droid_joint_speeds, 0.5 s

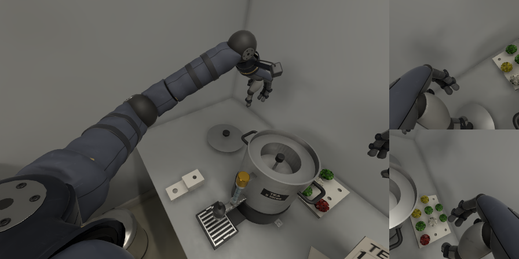R joints 127 57 -114 123 -101 64 -121, 499 -199 373, 0 0 -100, 99 17 0, 37, tips 15 21 124, 24 72 126, 6 73 125, -10 40 66, -21 39 60. L joints 70 25 -49 82 55 -82 17, 659 106 320, -1 0 -100, -90 44 1, 47, tips 15 -16 124, 24 -78 125, 6 -78 125, -10 -41 66, -21 -39 59. Torso joints 720. Base. Camera 120 40 683, 61 35 -71, 50 -87 0

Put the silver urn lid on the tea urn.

[0.03, -0.01, -0.05, 0.00, 0.00, -0.03, 0.01, 0.62, 0.000, 0.000, 0.000, 0.000, 0.000, 0.000, 0.000, 0.000, 0.000, 0.000, 0.000, 0.000, 0.000, 0.000, 0.000, -0.28, 0.04, -0.11, -0.33, -0.41, 0.41, 0.35, 0.51, 0.000, 0.000, 0.000, 0.000, 0.000, 0.000, 0.000, 0.000, 0.000, 0.000, 0.000, 0.000, 0.000, 0.000, 0.000, 0.003, 0.000, 0.000, 0.000]
